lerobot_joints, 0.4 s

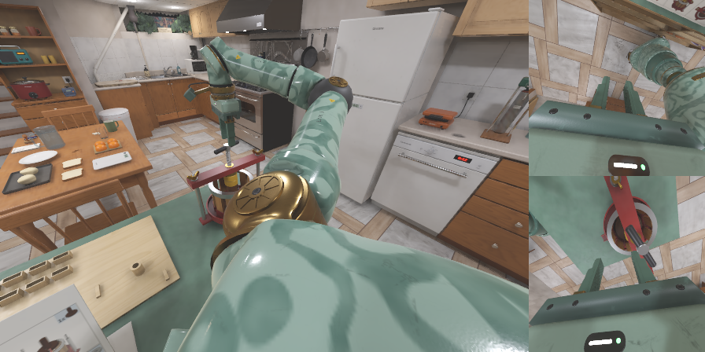R joints 68 118 -51 97 -122 129 86, 207 -629 357, 0 -1 -100, 54 -84 1, 50. L joints 123 59 -96 119 154 -123 62, 376 263 350, -1 0 -100, -66 -75 0, 26. Torso joints 391. Base. Head -86 35. Camera 55 -88 596, 6 -82 -57, -100 -7 0
{"right_j1.pos": 68.0, "right_j2.pos": 118.2, "right_j3.pos": -51.2, "right_j4.pos": 97.4, "right_j5.pos": -122.2, "right_j6.pos": 128.7, "right_j7.pos": 85.8, "right_grip.pos": 46, "left_j1.pos": 122.7, "left_j2.pos": 59.2, "left_j3.pos": -96.3, "left_j4.pos": 118.9, "left_j5.pos": 153.9, "left_j6.pos": -122.8, "left_j7.pos": 61.7, "left_grip.pos": 24, "t1.pos": 391.0, "forward.pos": 0.0, "left.pos": 0.0, "turn_left.pos": 0.0, "pan.pos": -85.9, "tilt.pos": 34.7}

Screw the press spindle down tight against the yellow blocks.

{"right_j1.pos": 72.9, "right_j2.pos": 123.0, "right_j3.pos": -52.4, "right_j4.pos": 109.5, "right_j5.pos": -120.1, "right_j6.pos": 131.3, "right_j7.pos": 91.7, "right_grip.pos": 46, "left_j1.pos": 122.5, "left_j2.pos": 59.3, "left_j3.pos": -96.3, "left_j4.pos": 119.0, "left_j5.pos": 153.7, "left_j6.pos": -122.6, "left_j7.pos": 61.6, "left_grip.pos": 24, "t1.pos": 391.6, "forward.pos": -0.1, "left.pos": 0.1, "turn_left.pos": 0.0, "pan.pos": -85.8, "tilt.pos": 34.7}
